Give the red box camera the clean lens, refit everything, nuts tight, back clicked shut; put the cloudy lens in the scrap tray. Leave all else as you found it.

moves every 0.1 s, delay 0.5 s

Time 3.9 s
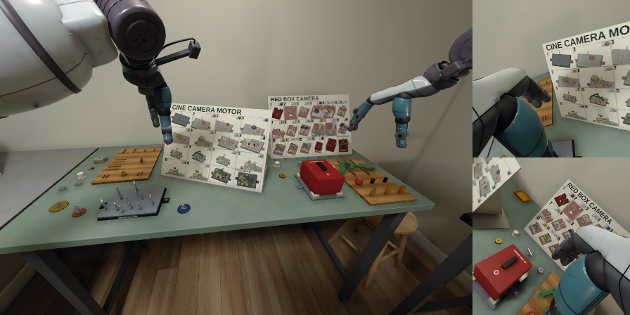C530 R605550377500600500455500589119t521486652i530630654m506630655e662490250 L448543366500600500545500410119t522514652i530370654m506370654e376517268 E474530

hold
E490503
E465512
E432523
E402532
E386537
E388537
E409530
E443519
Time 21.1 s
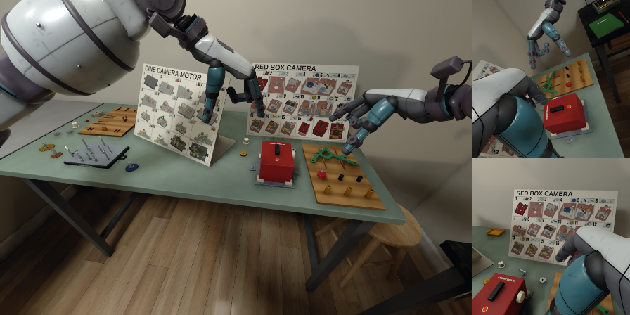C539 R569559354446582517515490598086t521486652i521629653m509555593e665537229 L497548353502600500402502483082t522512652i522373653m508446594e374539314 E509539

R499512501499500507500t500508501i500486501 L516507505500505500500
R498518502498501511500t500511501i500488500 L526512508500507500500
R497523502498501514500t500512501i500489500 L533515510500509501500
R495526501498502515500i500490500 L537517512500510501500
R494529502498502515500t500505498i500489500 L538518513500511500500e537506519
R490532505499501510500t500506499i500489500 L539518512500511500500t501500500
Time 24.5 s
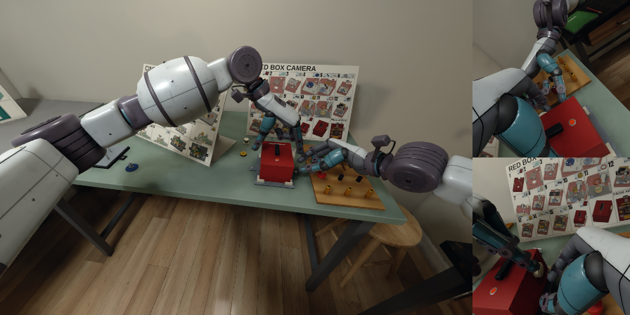C539 R553592357423562515519500598011t522536653i523580655m509555593e663553234 L531582362501600499401501515081t522511653i521373653m508446594e405556329 E509539

hold
hold
R497500501 Lt500494501i500508501
R494500501 Lt500490501i500511501
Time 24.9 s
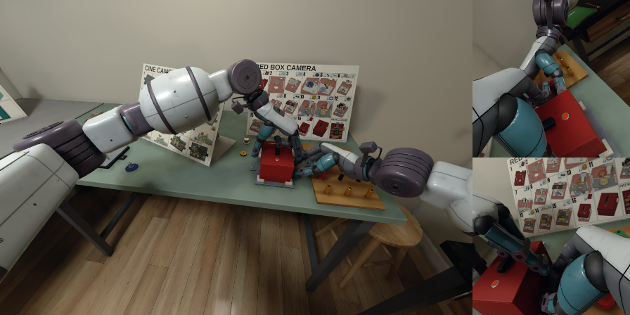C539 R549596357423562515519500598011t522536653i523580655m509555593e662556237 L531587362501600499401501515081t522511653i521373653m508446594e404558328 E509539

R492501501 Lt500488501i500513501
R492501501e498500506 Lt499489500i500511500
R492502501 Lt499490500i500511500
R491503501 Lt499500500i500501500
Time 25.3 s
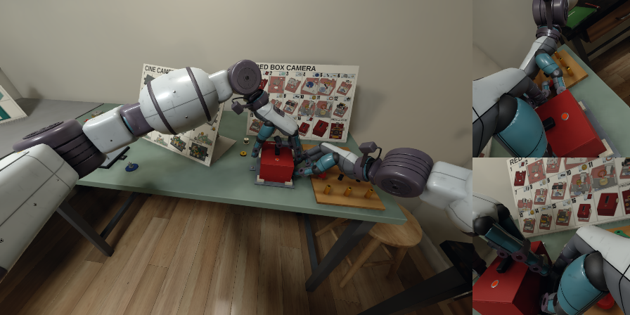C539 R549596358423562515519500598011t522536653i523580655m509555593e662556237 L531587362501600499401501515081t522511652i521373653m508446594e404558328 E509539

R489503501t503499500 Lt500484501i501514501m501500497
R488504501t504499500i500501500 Lt502466500i503530499m501501496
Rt505499500 Lt503453496i505543495
R488504500 Lt503453496m500500496
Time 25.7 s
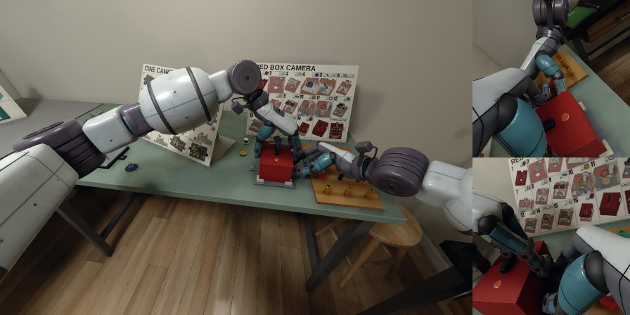C539 R547596358423562515519500598011t519536653i523580655m509555593e661556239 L531587362501600499401501515064t522500653i521387655m508446594e404558328 E509539

Rt505500500 Lt502452495i504543494m500500496
Rt504507499i501494499m500500498 Lt502453495i504543494m500500496
Rt504515497i502487497m500499496 Lm500500496
Rt505522494i504480494 Lm500500496
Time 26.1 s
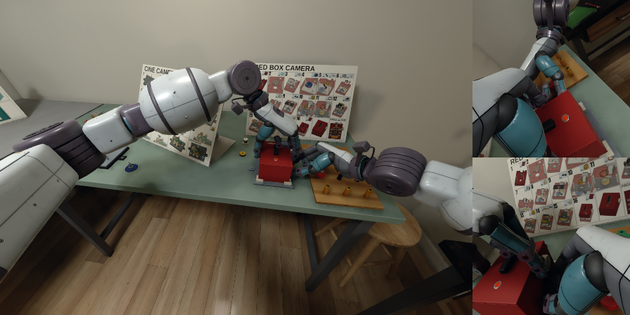C539 R546596359424562516520500598011t519536653i523579654m509555593e660557240 L531588362501600499401501515062t521500653i521390655m509446591e403559329 E509539

Ri503481494m500500496
Rt501505499i502487496m500500496 Lm500500496
Rt498481506i498509503m500500503
Ri498511503m500500503
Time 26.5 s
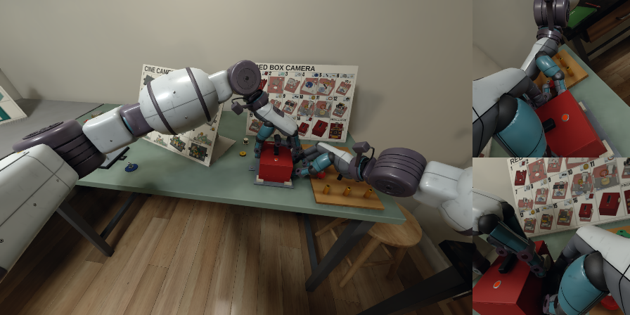C539 R547596359424563516520500598011t519536652i523580654m509555593e660557240 L530588362501600500401501515060t521499653i521390655m509446586e403559329 E509539

Rt499484504i498512503 Lm500499498
Rt501489502i498512503m500500503 L498498501
Rt503491502i498512503 L499495501
R487502501i498512503 L499491500
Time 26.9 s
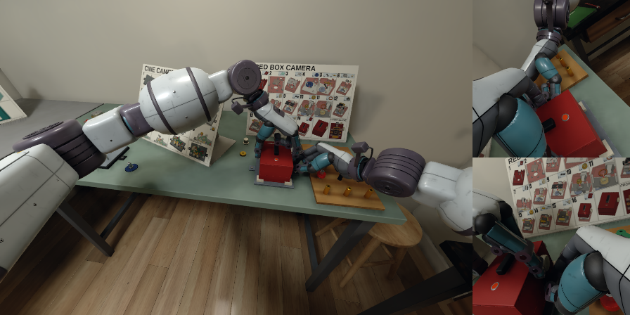C539 R547597359424563517522500598000t523555648i524572652m509554588e660557239 L531587362501600499401501515060t522499653i521390655m509446582e403558328 E509539

Rt504493501i498513502 L498488500
Rt505494501 L498492501
Rt506495501i498512502
Rt507495501
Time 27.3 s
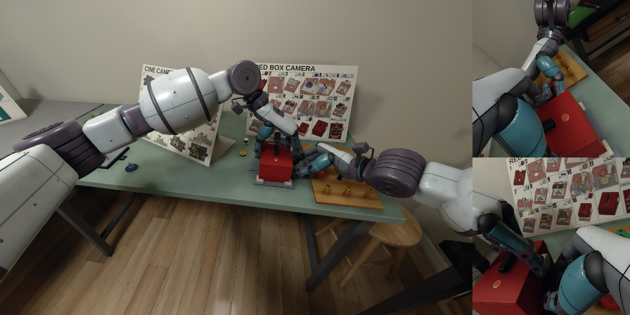C539 R547597358424563517521500598006t519539653i524576654m509554591e660557239 L530587362501600499401501515061t521499653i521390655m509445579e403558329 E509539

hold
Rt508496501
Ri499508501
Rt509497501i499507501
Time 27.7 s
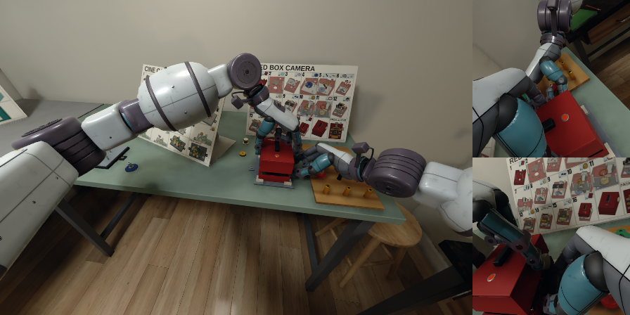C539 R546597358424563516521500598011t518535653i523580655m509554593e660557240 L531584362501600500401501515061t521499653i521390655m509445579e404557329 E509539

L496500501
Rt510497502i499505501 L495500501
Rt511497502
Ri500504500
Rt512497501i500503500
Ri500502500
R487501501t513495501i500503500 L498498501
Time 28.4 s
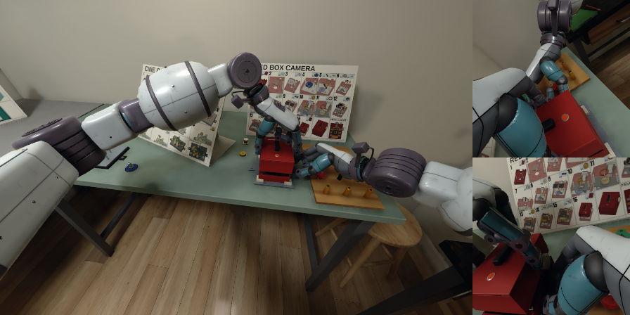C539 R546597358424563516520500598014t519535653i522584656m509554593e660557240 L530584362501600499401501515061t521499653i521390655m509445579e404557329 E509539

R491500500t514494501 L498490501
R495499499 L498481501
R500498499t514494501 L497473500
R504496498t513494501i500498500 L496469499e499482502
